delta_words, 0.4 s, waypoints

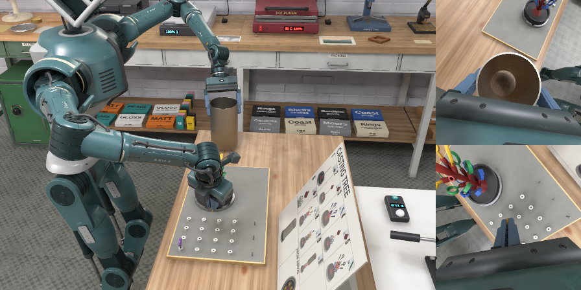R -32 757 941, 3 94 35, 81 18 -56, 3. L 4 718 1412, 7 83 -56, -99 0 -14, 99. Base. Camera 866, -1 52 85, 100 2 0

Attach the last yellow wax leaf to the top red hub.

R left 4 up 42 away 45 tipaway 10 cw 26 tipleft 8 close 3 L up 3 tipaway 0 close 13 B500500500
